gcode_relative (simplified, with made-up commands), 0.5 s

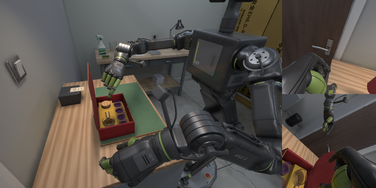R 587 38 194, 49 21 -85, 18 93 33, 40, tips 15 9 124, 15 85 125, 7 44 74, -10 40 66, -21 39 59. L 620 311 184, 35 -66 -67, -88 -47 0, 20, tips 15 -23 124, 15 -71 125, 6 -44 74, -10 -40 66, -21 -39 59. Base. Camera 622 529 502, -27 -79 -54, -95 32 2

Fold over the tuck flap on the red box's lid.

T1 G91 G1 X5.6 Y-14.9 Z43.2 A7.9 B2.4 C-18.6 S39.9
T2 G91 G1 X-1.2 Y-2.9 Z-1.1 A0.0 B0.0 C-0.5 S19.9
